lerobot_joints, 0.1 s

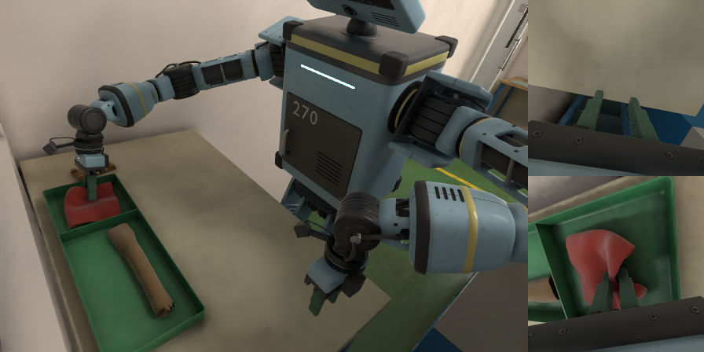R joints 73 37 -70 57 83 -68 13, 600 -309 885, 17 26 -95, 5 -96 -26, 11. L joints 113 65 -123 125 83 -70 -31, 343 311 962, 1 0 -100, -100 1 -1, 38. Torso joints 512. Base. Camera 711 464 1465, -58 -59 -55, -77 62 15
{"right_j1.pos": 72.6, "right_j2.pos": 36.9, "right_j3.pos": -69.9, "right_j4.pos": 56.9, "right_j5.pos": 83.0, "right_j6.pos": -67.8, "right_j7.pos": 13.0, "right_grip.pos": 10, "left_j1.pos": 113.2, "left_j2.pos": 65.5, "left_j3.pos": -123.1, "left_j4.pos": 125.4, "left_j5.pos": 82.6, "left_j6.pos": -70.0, "left_j7.pos": -30.8, "left_grip.pos": 35, "t1.pos": 511.5, "forward.pos": 0.0, "left.pos": 0.0, "turn_left.pos": 0.0}

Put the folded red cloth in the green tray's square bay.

{"right_j1.pos": 72.3, "right_j2.pos": 36.7, "right_j3.pos": -69.7, "right_j4.pos": 56.0, "right_j5.pos": 83.3, "right_j6.pos": -67.6, "right_j7.pos": 12.0, "right_grip.pos": 6, "left_j1.pos": 113.2, "left_j2.pos": 65.4, "left_j3.pos": -123.1, "left_j4.pos": 125.4, "left_j5.pos": 82.6, "left_j6.pos": -70.0, "left_j7.pos": -30.8, "left_grip.pos": 35, "t1.pos": 511.5, "forward.pos": 0.0, "left.pos": 0.1, "turn_left.pos": 0.0}
